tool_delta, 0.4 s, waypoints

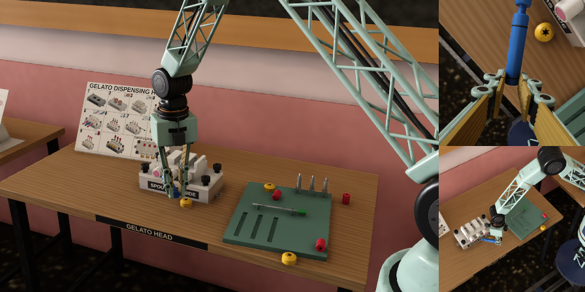R -119 646 1149, 1 100 -1, 93 -1 37, 22. Base. Camera 765, 1 40 92, 100 -2 0

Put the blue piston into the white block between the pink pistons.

R527433489502500565491 B500500500
